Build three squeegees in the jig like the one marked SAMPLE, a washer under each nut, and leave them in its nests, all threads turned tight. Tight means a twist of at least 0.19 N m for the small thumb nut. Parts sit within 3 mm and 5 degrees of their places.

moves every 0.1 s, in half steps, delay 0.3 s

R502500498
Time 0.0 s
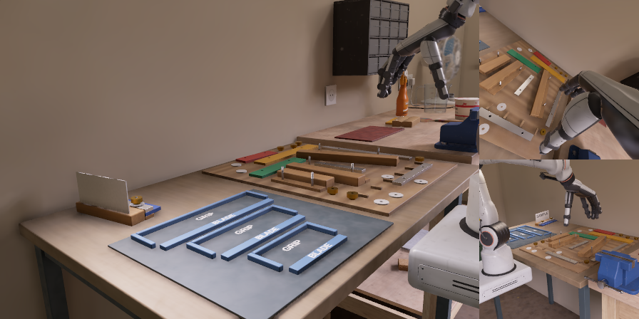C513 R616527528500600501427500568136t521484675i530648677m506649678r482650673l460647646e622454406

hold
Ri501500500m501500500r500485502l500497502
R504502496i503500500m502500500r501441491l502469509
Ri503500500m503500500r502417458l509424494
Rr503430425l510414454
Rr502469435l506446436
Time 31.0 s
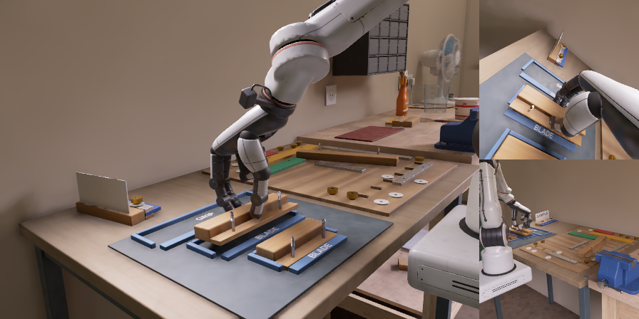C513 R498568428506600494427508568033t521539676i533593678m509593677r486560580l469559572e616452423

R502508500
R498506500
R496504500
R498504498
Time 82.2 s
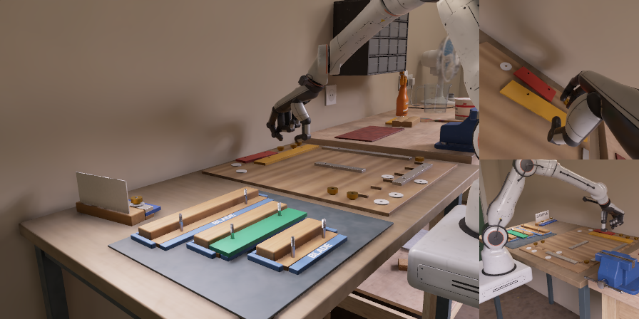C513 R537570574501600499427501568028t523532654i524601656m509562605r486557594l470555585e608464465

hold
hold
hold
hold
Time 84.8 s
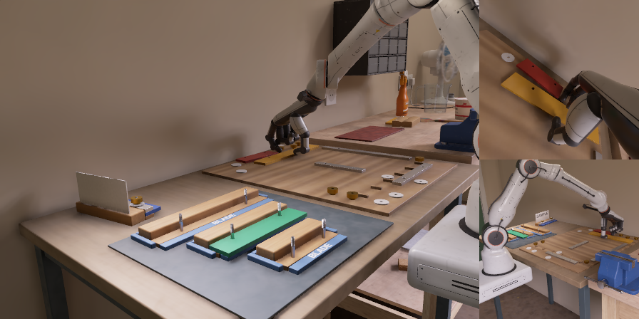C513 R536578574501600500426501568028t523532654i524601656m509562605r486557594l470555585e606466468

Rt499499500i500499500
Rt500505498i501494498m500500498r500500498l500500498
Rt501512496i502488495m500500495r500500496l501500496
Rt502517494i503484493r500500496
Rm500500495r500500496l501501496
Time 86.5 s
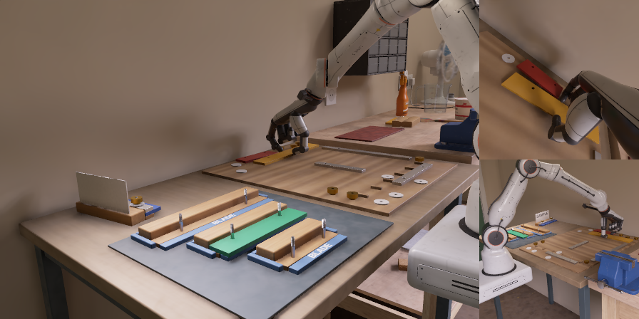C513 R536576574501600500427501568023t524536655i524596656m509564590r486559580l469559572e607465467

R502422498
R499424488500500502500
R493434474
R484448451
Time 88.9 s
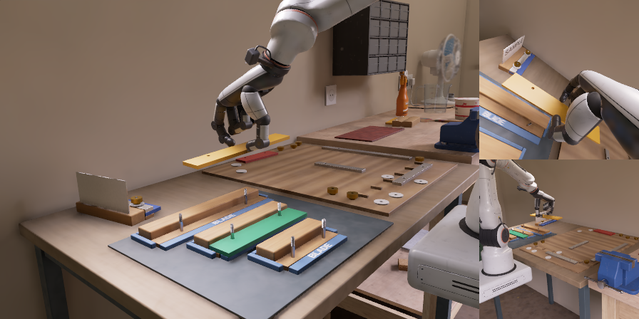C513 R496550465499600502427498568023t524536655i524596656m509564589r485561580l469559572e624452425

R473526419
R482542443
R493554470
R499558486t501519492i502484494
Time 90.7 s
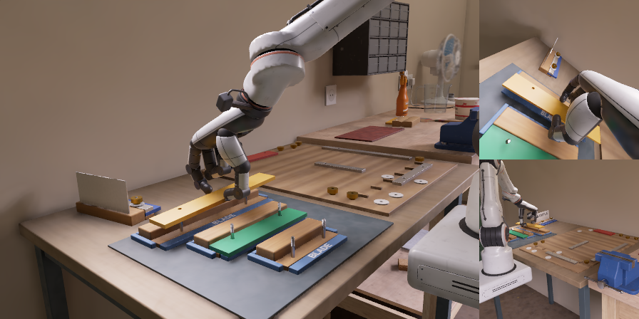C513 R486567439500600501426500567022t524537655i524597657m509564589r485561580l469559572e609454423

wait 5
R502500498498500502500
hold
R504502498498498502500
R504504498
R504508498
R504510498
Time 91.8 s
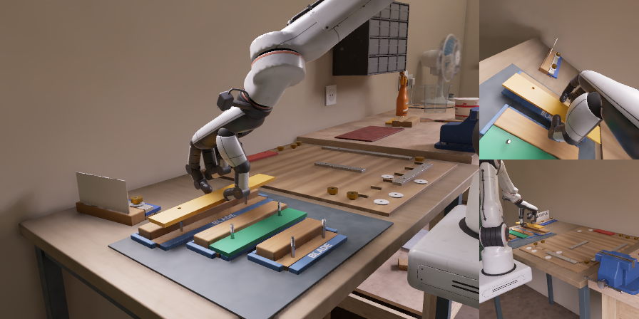C513 R486567439499600499426500567022t524537655i524597657m509564589r485561580l469559572e610453423

R504510498
R504508498
R504508498
R504508498
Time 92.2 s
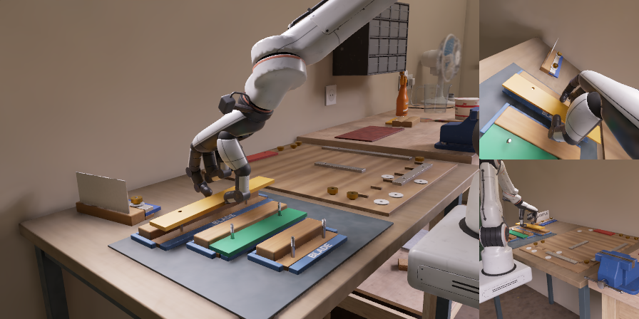C513 R486568439499600499425500567022t524537655i524597657m509564589r485561580l469559572e609454423

hold
hold
hold
R502506500
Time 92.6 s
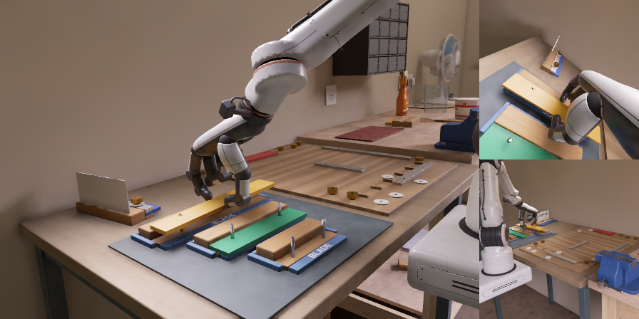C513 R486570439499600499425500567022t524537655i524597657m509564589r485561580l469559572e608454423

R502514500t501514495i502487495
R504518498t501505499i501495499
R504516498t500499500i500501500
Rt500499500i500502500
Rt500498500i500503501
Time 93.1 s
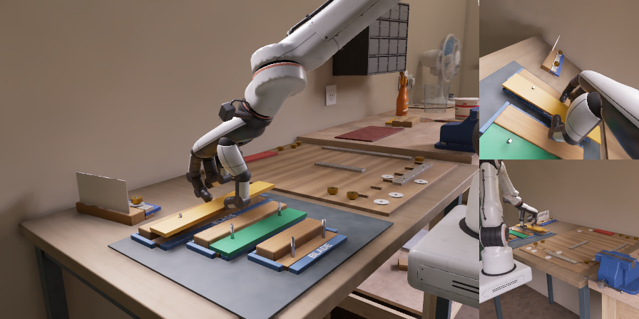C513 R486572439499600499425500567022t524537655i524597657m509564589r485561580l469559572e607454423

Rt500497500i500503500
Ri499503500
hold
Ri499500500m500498507r500500504l501498505
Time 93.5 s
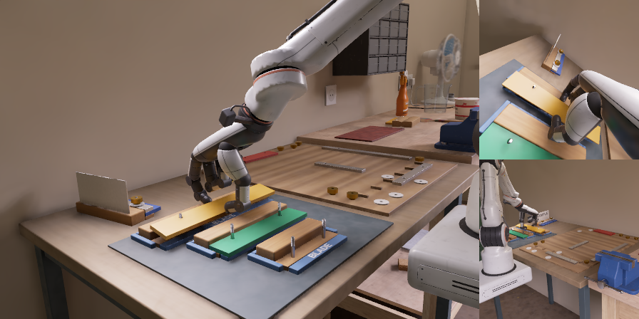C513 R486573439499600499425500567025t524535655i524599657m509564589r485561580l469559572e606454423

R504492498t499499500i500499500m500499508r501498506l500498505
R504480498t499500500m500499508r501497510l500498508
R502460498m500500509l500499506
R502444498m500500508r500499507l501500504
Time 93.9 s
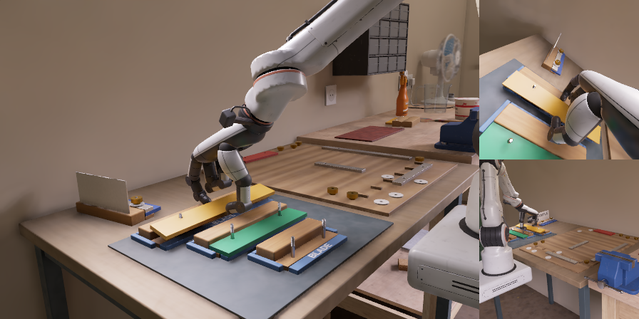C513 R486573439499600499425500567028t524533655i523601657m509562593r485560582l469558575e607454423

R504430500502500500500r499500503l501500502
R506426506502500498500t500499500m499500503r499500503l501500502
R509434524
R512450549500502498500r500500501l500499502
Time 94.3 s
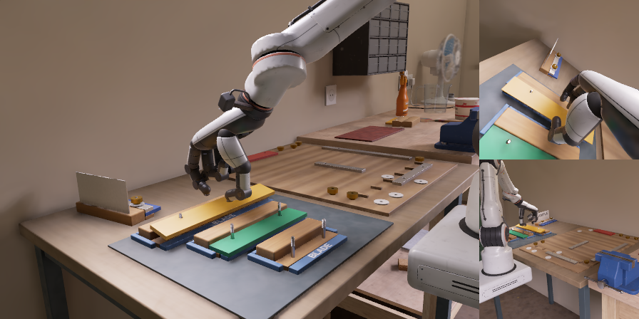C513 R486563439499600499426499567027t523533655i523601657m509562604r486557592l469556582e613453424

R519470579
R522484601500502500500
R527494617500504500500
R527498621l501500500
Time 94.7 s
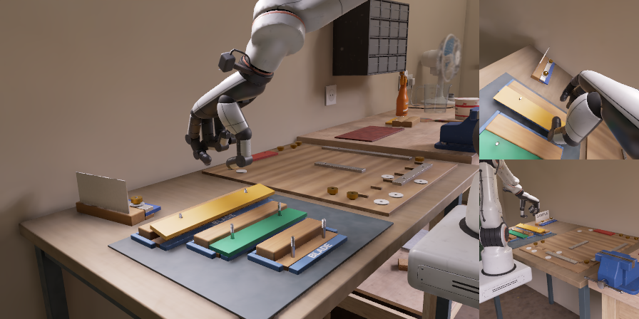C513 R487550447499600500426500567028t523532655i523601657m508562606r486557594l469556584e618452425

R527500623502504500500
R527500623
R527500625504504502500
R527500623
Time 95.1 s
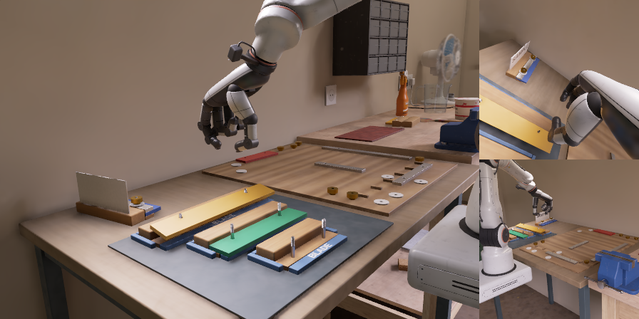C513 R492549473500600499427501568028t523532655i523601657m508562606r486557594l469555584e619452427

R527500623502504500500
R529502623502504500500
R527502625504504502500
R527500625504504502500
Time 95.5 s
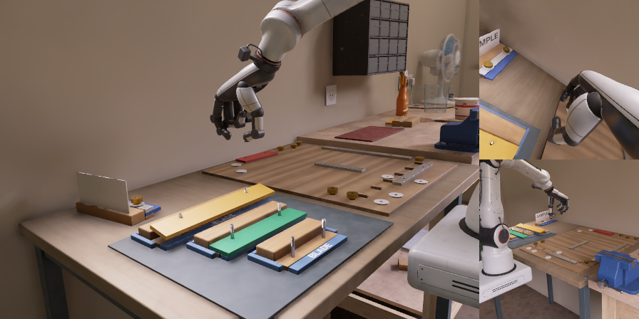C513 R497549500500600499428500570028t523532655i523601657m508562606r486557594l470555584e615453431

R527500623502504500500
R527502623502504500500
R527502621504504500500
R527502621504504500500
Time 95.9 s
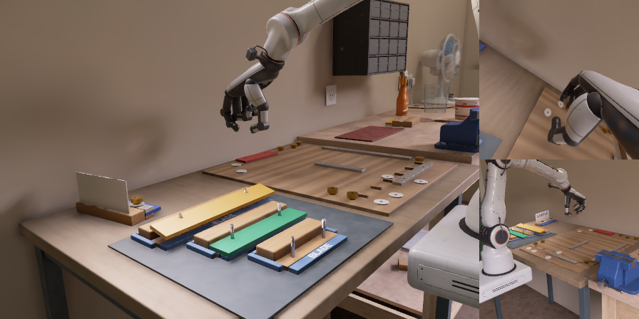C513 R502549527500600499430500572028t523532655i523601657m508562606r486557594l470555584e608455441

R523510609502504502500
R520522593
R515538565
R510552536504502500500
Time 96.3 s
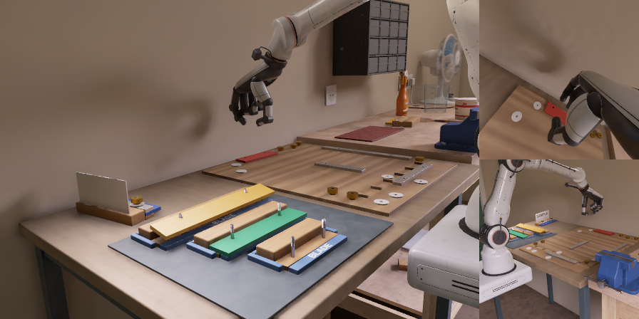C513 R507549554500600499432501573028t523532655i523601657m508562606r486557594l470555584e602461455

R505566516
R498574504i499504500
R496572500
R494556498i499506500
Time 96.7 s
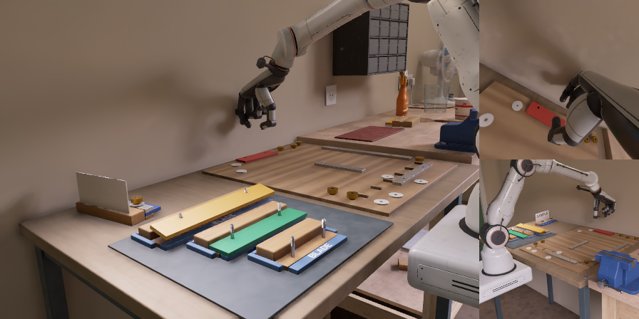C513 R511557567499600501433499574026t523532655i524597657m508562606r486557594l470555584e599465462

R494538498
R494524496i499507500
hold
Ri499506499
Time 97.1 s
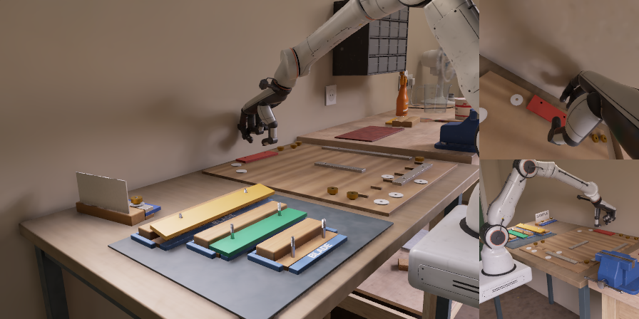C513 R511569568498600503433496574027t523532655i524598656m508562606r486557594l470555584e598466464

R492506498i499506499
hold
Ri499507500
Ri499507501
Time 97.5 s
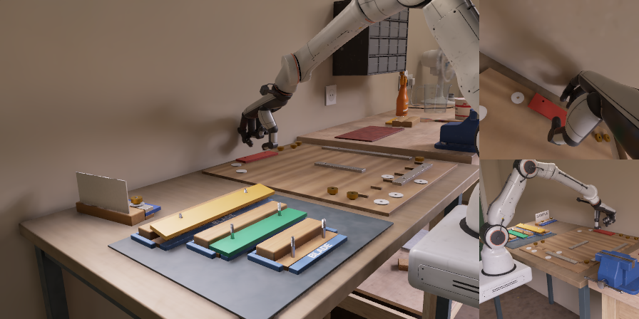C513 R511571568497600504433495575028t523532655i524599656m508562606r486557594l470555584e598466464

hold
Ri499507501
hold
Ri499507500
R490510500
R488516497490498492500
R484526497486496489500
R482536497485496485500
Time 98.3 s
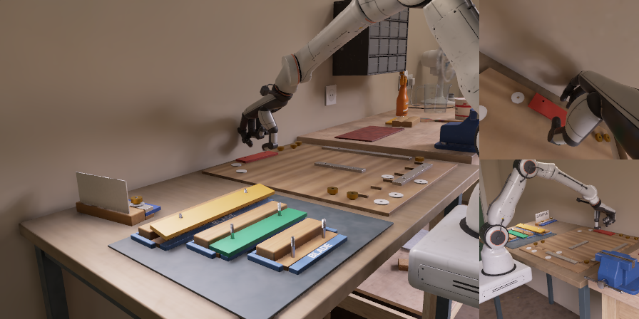C513 R511571568497600504434495575028t523532655i523601656m508562606r486557594l470555584e598466464

R482536499
R484538499
R488544497i499511501
R490546498t501505499i500504501
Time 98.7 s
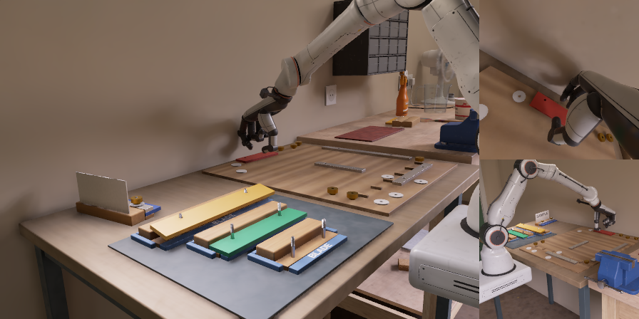C513 R510573567497600502434496575027t523532655i524598656m508562606r486557594l470555584e597467465

Rt501508500i500497501
Rt501507500i501496500
Ri500495500
Ri500496501
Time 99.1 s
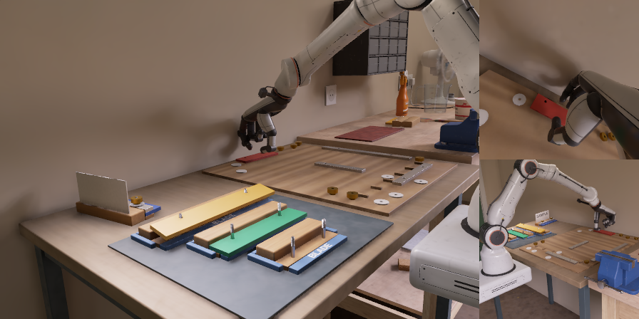C513 R510573567494600502436495576023t524534655i524595656m508562605r486557594l470555584e597468465

Rt500502500i500496501
Rt500503500i500496501
Rt500504500i500497501
Rt500505500i500497501
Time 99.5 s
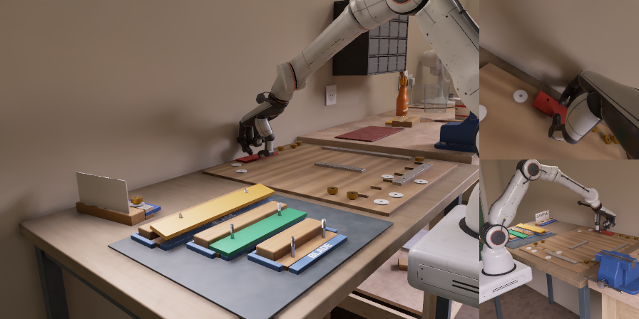C513 R509577568500600500433500574013t524540654i525587655m508562605r486557594l470555584e595470467

Rt500505500i500497501
Rt500505500
R500512490t500504500i500497501
Rt500504500
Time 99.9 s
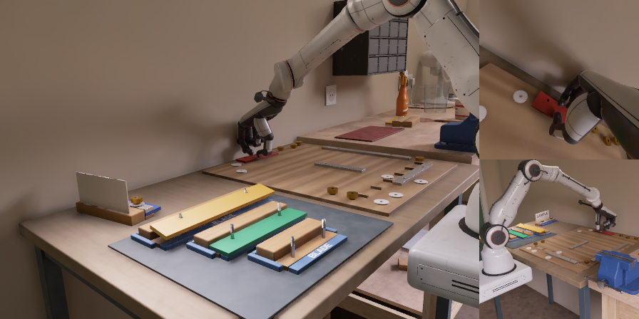C513 R509577568502600499433502574006t524545654i526582655m508562605r486557594l470555584e594470468

Rt500504500i500497501
Rt500504500
Rt500504500i500497501
Rt500504500i500497501
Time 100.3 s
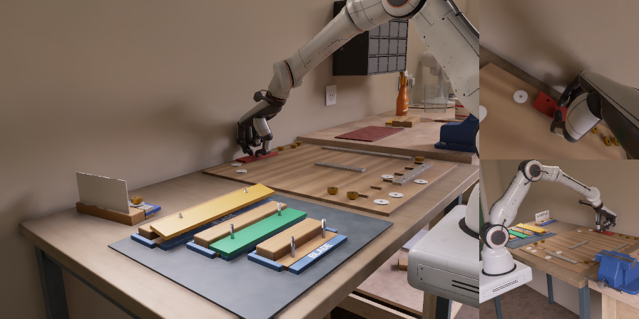C513 R509577568502600498433503574000t524550655i526580655m508562605r486557594l470555584e594470468

Rt500504500
Rt500504500i500497501
Rt500504500i500497501
Rt500502499i500499500
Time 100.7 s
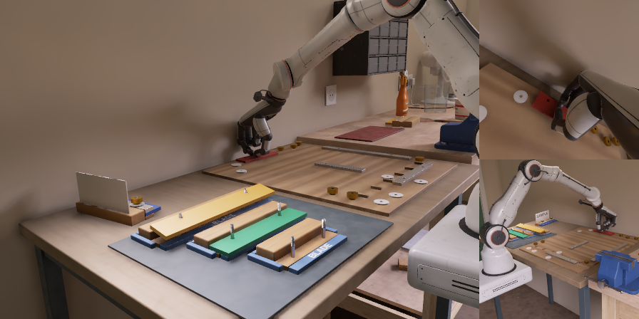C513 R509577568502600498432503574000t524555655i526577655m509562605r486557594l470555584e594470468

Rt501508495i501492496m500500497r500500496l500501497
Rt502514492i502487493m500500495l501501496
Rt503516491i503485492r500500496
Ri503487493m500500495r500500496l501501497
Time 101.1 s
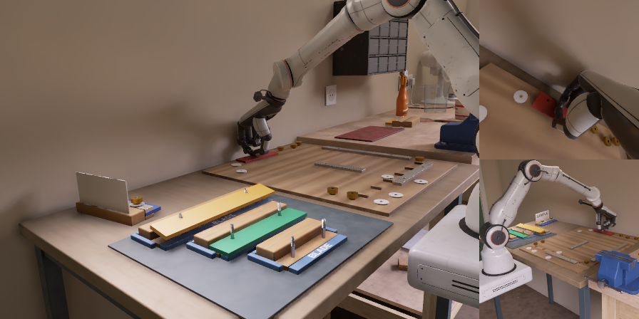C513 R509577568502600498432503574000t524558654i527575655m509562604r486557593l470556584e594470468

Rt503515492m500500496r500500496l501501497
Rm500500496r500501496l501501497
Rm500500496r500501496l500501497
Rm500500496r500501496l500501497
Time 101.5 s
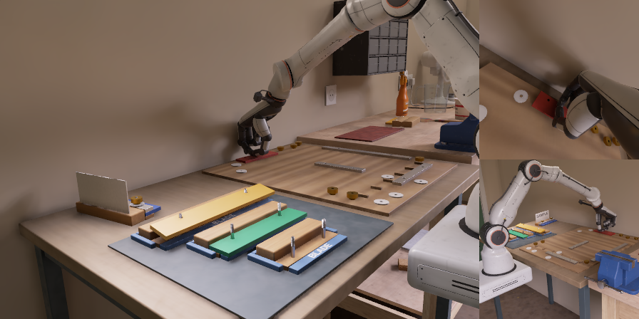C513 R509577568503600498432503574000t524559653i527574654m509562598r486557588l470557579e594471468

Rt502512494i502490495
Rt501503496i501498497m500500501r499500500l501499500
R500508492t499487502i498515501m500498505r500499503l501497504
Rt499477500i497527503m500500510r500499509l501496506
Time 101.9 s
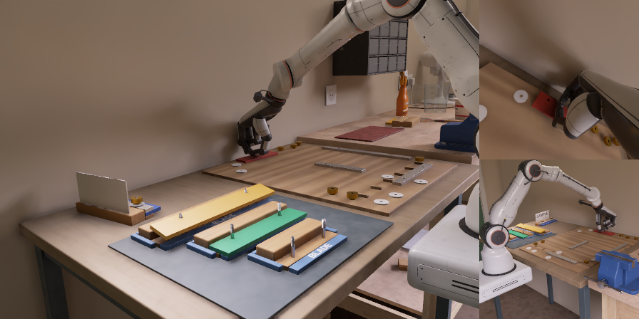C513 R509577568503600498432503574000t524559653i527574654m509562593r486558583l470558575e594470468

Rt499473503i496529504l500499508
Rt499478502i496526504m500502505r500500506l500501505
Rt500485502i496525504m500500503l500501503
Rt500496500i496525504m500500502r500500502
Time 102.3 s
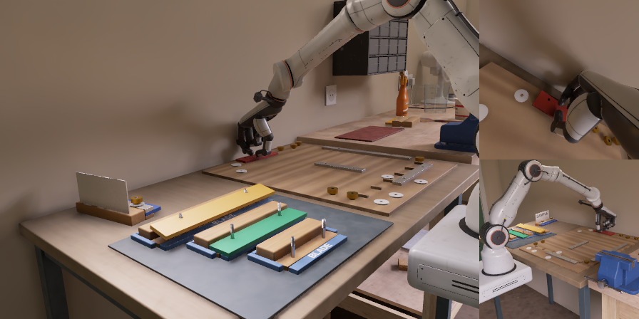C513 R510578567503600498432503574014t523539653i526587653m509561602r486557591l470555581e594470468

Rt500503500i495526505
R492498504i495528506
R490492504t500503500i495529506
R490482506i495529506
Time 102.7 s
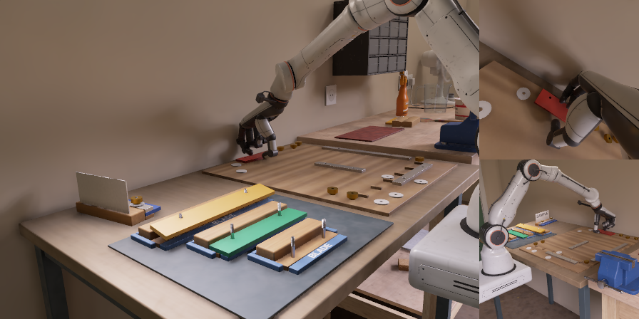C513 R510578566502600499432502574028t523528655i525593652m509562605r486557594l470556584e595470467

R488476507t500501500i495528505
R488472509i496527504
R486470509
R485470511i497521499
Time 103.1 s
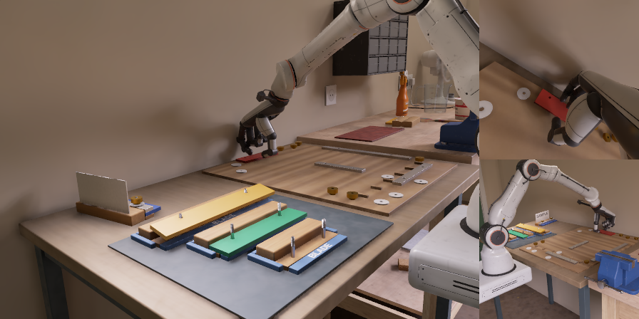C513 R511576566502600498433503574029t523531655i523601657m509562605r486557594l470556584e595469467

R483472511498500500500i498517497
Ri498516496
Ri498515496
Ri498515496
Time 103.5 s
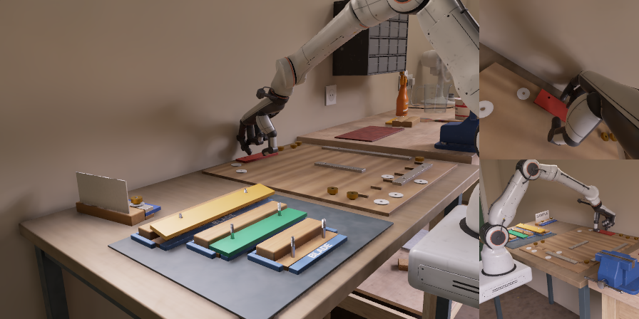C513 R511575566503600497433504574030t523532655i522605660m509562605r486557594l470556584e595469466

hold
Ri498516498
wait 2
R481478515502498500500
R479480521506498502500
R477484523
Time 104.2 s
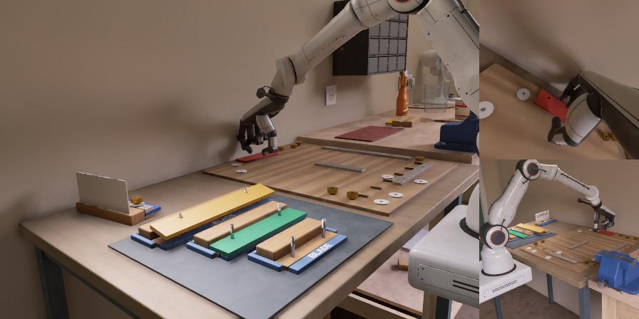C513 R511575566502600497433504574028t523532655i523601656m509562605r486557594l470556584e595469466

R475488523502500500500
R477490521i497520500
R479492517t501502500i499509501
R481494515t501504499i500499501
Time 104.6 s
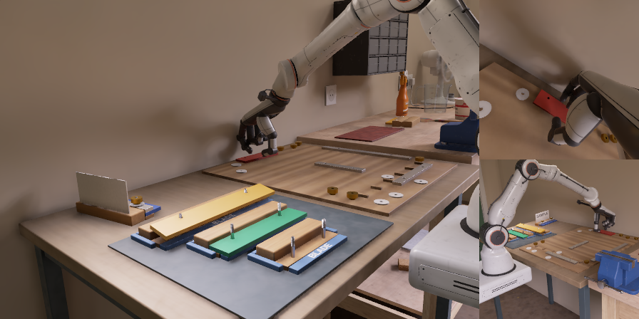C513 R510576567500600502432498573026t523532655i524597656m509562605r486557594l470556584e596468466

R483494515494500494500t501508500i500497501
Ri500497502
Ri500497502
Rt500503500i500497502
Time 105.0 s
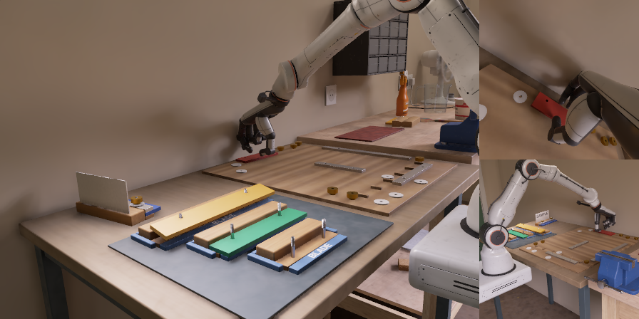C513 R509575569498600505432495573016t524536654i526585655m509562605r486557594l470556584e596468466

Rt500504500i500496501
Rt500506500i500496501
R496504496t500507499i500497500
Rt500507499
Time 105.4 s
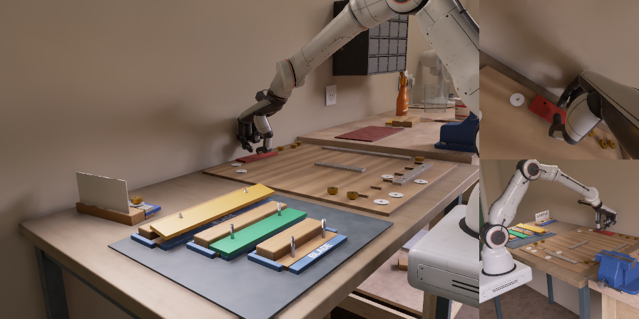C513 R508574570499600504432497573006t524542655i526577656m509562605r486557594l470556584e595469467

Rt500506500
Rt500505500
Rt500505500
Rt500505500
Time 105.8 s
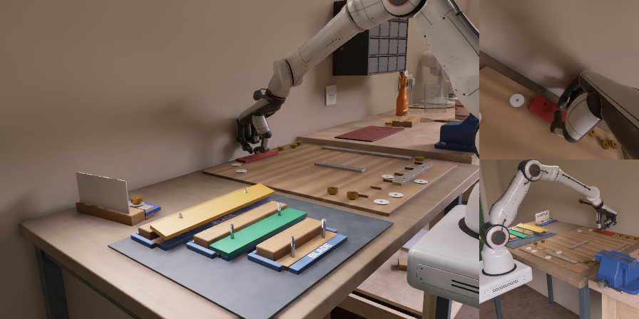C513 R507575570500600501432499574000t524550654i527574657m509562605r486557594l470556584e594470468

Rt500505500
Rt500505500
Rt500501499i500498499
Rt501501499m500500499r500500498l500500499
